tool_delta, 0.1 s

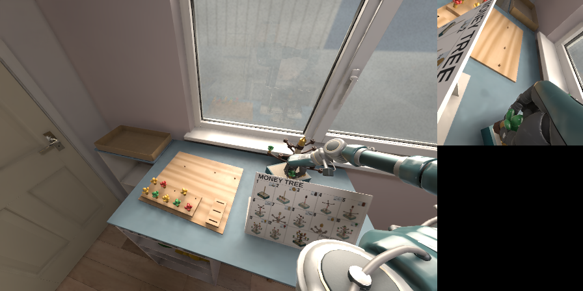R 339 551 435, 2 100 1, -85 1 52, 2, tips 15 36 122, 17 58 124, 7 46 61, -10 43 56, -22 42 51. Base. Head -30 40. Camera 1616, 0 64 77, 100 0 0

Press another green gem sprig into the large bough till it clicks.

R501499506501500500498t506534481i506466479m500500502r500500500l500500500 B500500500
